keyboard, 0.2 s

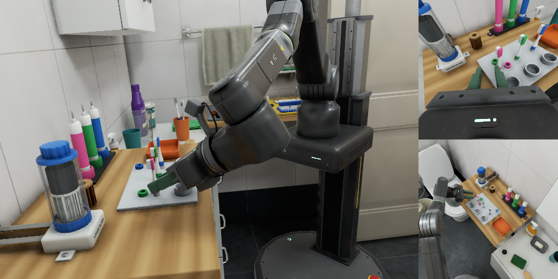R -112 256 529, -79 49 35, 41 1 91, 29. Camera 313, -2 32 95, 100 7 0

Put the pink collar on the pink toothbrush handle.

> d11 r5 w9 q8 j1
